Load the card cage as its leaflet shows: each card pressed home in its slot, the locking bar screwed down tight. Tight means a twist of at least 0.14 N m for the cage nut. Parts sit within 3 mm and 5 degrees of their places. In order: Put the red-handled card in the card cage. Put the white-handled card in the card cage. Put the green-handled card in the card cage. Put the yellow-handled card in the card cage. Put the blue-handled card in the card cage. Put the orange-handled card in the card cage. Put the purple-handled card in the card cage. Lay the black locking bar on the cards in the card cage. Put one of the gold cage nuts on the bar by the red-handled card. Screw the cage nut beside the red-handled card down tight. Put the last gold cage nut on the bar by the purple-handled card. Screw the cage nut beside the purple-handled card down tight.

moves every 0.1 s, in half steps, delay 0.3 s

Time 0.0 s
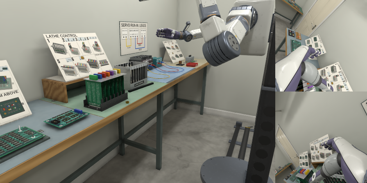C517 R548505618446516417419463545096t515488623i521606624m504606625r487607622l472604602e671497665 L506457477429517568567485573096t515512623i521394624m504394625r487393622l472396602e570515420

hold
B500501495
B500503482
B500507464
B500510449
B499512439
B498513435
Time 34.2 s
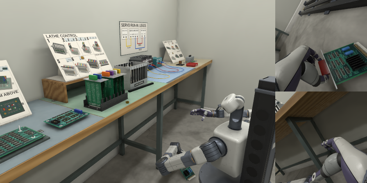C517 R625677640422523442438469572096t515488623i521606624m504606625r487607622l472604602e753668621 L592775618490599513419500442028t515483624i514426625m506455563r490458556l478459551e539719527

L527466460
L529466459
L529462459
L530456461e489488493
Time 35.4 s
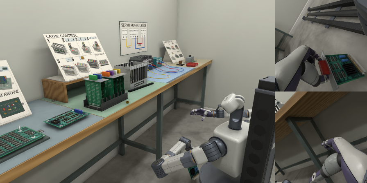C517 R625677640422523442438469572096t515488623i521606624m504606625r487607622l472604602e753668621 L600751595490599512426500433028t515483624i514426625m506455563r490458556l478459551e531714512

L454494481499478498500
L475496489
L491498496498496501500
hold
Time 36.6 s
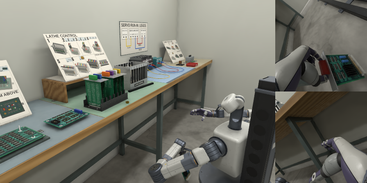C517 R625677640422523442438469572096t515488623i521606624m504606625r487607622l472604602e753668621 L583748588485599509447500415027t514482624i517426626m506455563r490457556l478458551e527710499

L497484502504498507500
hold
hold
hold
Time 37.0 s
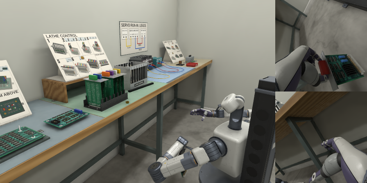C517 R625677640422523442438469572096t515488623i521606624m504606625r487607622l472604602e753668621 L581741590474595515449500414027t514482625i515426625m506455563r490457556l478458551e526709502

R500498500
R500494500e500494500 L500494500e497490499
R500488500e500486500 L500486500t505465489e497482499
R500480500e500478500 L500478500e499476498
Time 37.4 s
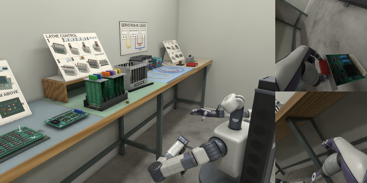C517 R625677640422523442438469572096t515488623i521606624m504606625r487607622l472604602e753668621 L580741590474595515450500414027t514482625i517426626m506455563r490457556l478458551e526709502

R500474500e500472500 L500472500e499472498
R500466500e500466500 L500466500e500466500
R500460500e500460500 L500458500e500460500
R500454500e500456500 L500454500t505466489e500454500
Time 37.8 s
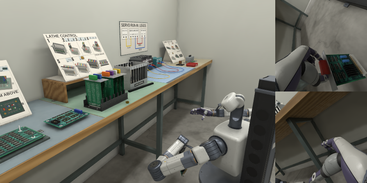C517 R625675640422523442438468572096t515488623i521606624m504606625r487607622l472604602e753666621 L580738590474595515450500414027t514482624i517426626m506455563r490457556l478458551e526706502

R502448499e502452499 L500446500e498450501
R502442499e502450499 L500442500e497448502
R500444500e500452500 L500444500e497450502
R500450500e500456500 L502450499e498454501
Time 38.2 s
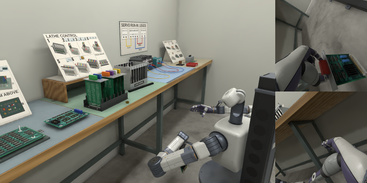C517 R624667640422523442438469572096t515488623i521606624m504606625r487607622l472604602e753658621 L580730590474595515450500414027t515482624i517425626m506455563r490457556l478458551e526698502

R500458500e500460500 L502456499e500456500
R500456500e500460500 L500456500e500456500
R500460500e500460500 L501458502e500458500
R500460500e500460500 L500458500t505466490e502458499
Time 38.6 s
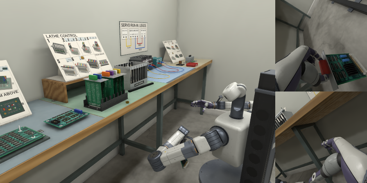C517 R625656640422523442438469572096t515488623i521606624m504606625r487607622l472604602e753648621 L580720590474595515450500414027t516482624i517425626m506455563r490457556l478458551e526688502

R500458500e500460500 L500456500e502458499
R500458500e500460500 L500456500e499456498
R500458500e500460500 L502456499e500456500
R500460500e500460500 L502458499e499458498
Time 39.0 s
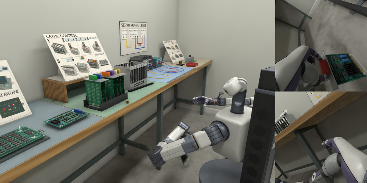C517 R625648640422523442438468572096t515488623i521606624m504606625r487607622l472604602e753640621 L580711590474595515450500414027t516482624i517425626m506455563r490457556l478458551e526680502

R500458500e500460500 L500458500e499458498
R502456499e500462500 L500458500e500458500
R502460499e500462500 L500460500e500460500
R500460500e500462500 L500458500e500460500
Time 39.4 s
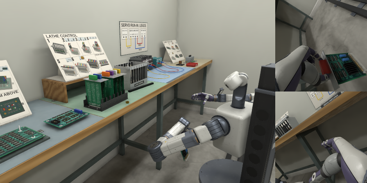C517 R624639640422523442438469572096t515488623i521606624m504606625r487607622l472604602e753632621 L580703590474595515450500414027t518482625i517426626m506455563r490457556l478458551e526672502

R500464500e498464501 L500462500e501462497
R500460500e498462501 L500460500e502460499
R500458500e500462500 L500458500e500458500
R500462500e500462500 L500460500e500460500
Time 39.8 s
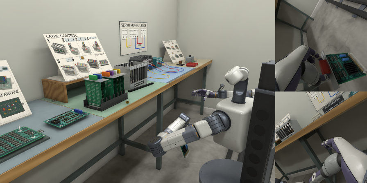C517 R625630640422522442438468572096t515488623i521606624m504606625r487607622l472604602e753622621 L580694590474595515450500414027t518482625i517426626m506455563r490457556l478458551e525662502

R500462500e500464500 L500460500e500460500
R500462500e500464500 L500462500e502462499
R500460500e500464500 L500460500e500460500
R500464500e500464500 L503462501e502462499
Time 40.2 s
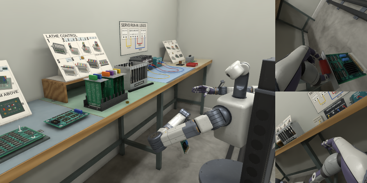C517 R625622640422523442438469572096t515488623i521606624m504606625r487607622l472604602e753614621 L580686590474595515450500414027t518482625i517426626m506455563r490457556l478458551e526654502

R500458500e500462500 L503456501e500458500
R502458499e500460500 L500456500e500456500
R502456499e500460500 L500456500e499458498
R500460500e500460500 L500460500e501458497
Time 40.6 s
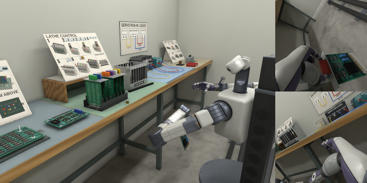C517 R624615640422522442438468572096t515488623i521606624m504606625r487607622l472604602e753608621 L580679590474595515450500414027t518482625i517426626m506455563r490457556l478458551e526648502

R500460500e498460501 L500458500e501456497
R500458500e500458500 L500454500e499454498
R500454500e500458500 L500454500e499456498
R500456500e500460500 L500456500e500456500
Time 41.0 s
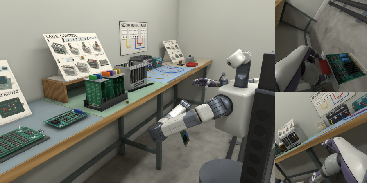C517 R625606640422523442438468572096t515488623i521606624m504606625r487607622l472604602e753597621 L580670590474595515450500414027t518482625i517426626m506455563r490457556l478458551e526637502

R500458500e500462500 L502458499e500458500
R500460500e500462500 L502458499e500458500
R500462500e500462500 L500460500e501460497
R500460500e500460500 L500458500e501458497
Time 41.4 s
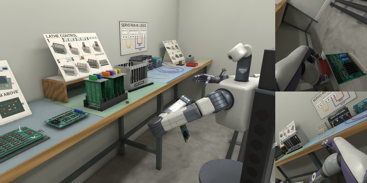C517 R625597640422522442438468572096t515488623i521606624m504606625r487607622l472604602e753589621 L580661590474595515450500414027t518482625i517426626m506455563r490457556l478458551e525628502

R500458500e500460500 L500456500e501456497
R502456499e500458500 L500456500e500456500
R502458499e500458500 L500456500t502465489e500456500
R500458500e500460500 L500460500e501458497
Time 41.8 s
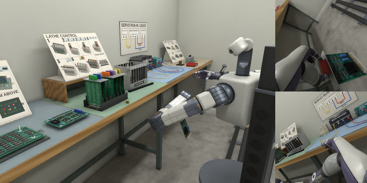C517 R624590640422523442438469572096t515488623i521606624m504606625r487607622l472604602e753582621 L580654590474595515450500414027t518482625i517426626m506455563r490457556l478458551e526622502

R499466498e498460501 L500464500e502460496
R500474500e498464501 L500472500e502466496
R500480500e500474500 L500480500e501476497
R500488500e500488500 L502488499e499488498
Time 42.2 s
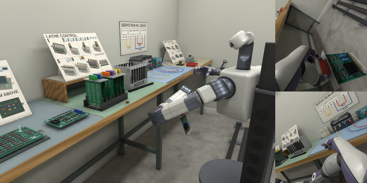C517 R625581640422523442438468572096t515488623i521606624m504606625r487607622l472604602e753572621 L580644590474595515450500414027t517482625i517426626m506455563r490457556l478458551e526612502

R500494500 Le498494501
hold
hold
hold
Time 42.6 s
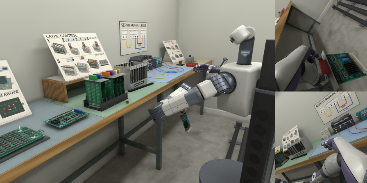C517 R625578640422523442438468572096t515488623i521606624m504606625r487607622l472604602e753568621 L580641590474595515450500414027t517482625i517426626m506455563r490457556l478458551e526609502

R500494500 L500494500
R500486500e500488500 L500486500e500488500
R500478500e500476500 L500476500e499478498
R500472500e500468500 L500468500e499468498
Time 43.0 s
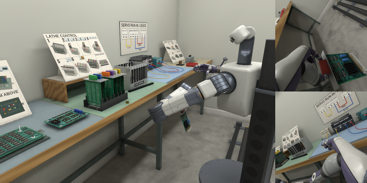C517 R625577640422523442438469572096t515488623i521606624m504606625r487607622l472604602e753568621 L580641590474595515450500414027t517482625i517426626m506455563r490457556l478458551e526608502

R500464500e500464500 L500464500e499464498
R500458500e500456500 L500456500e500456500
R500450500e500452500 L500448500e498450501
R502442499e500452500 L500442500e497448502
